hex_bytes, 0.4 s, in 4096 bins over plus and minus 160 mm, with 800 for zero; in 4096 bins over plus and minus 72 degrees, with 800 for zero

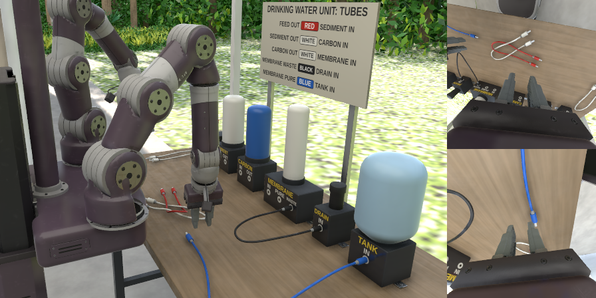R -51 570 1060, -6 96 27, -95 3 -31, 28. L -239 385 1335, 29 95 -9, -41 21 89, 29. Base. Camera 636, 1 32 95, 100 -2 0

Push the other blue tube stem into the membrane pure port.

7C29548DA7C47FC7ADB4B800800800800800800B20800800800
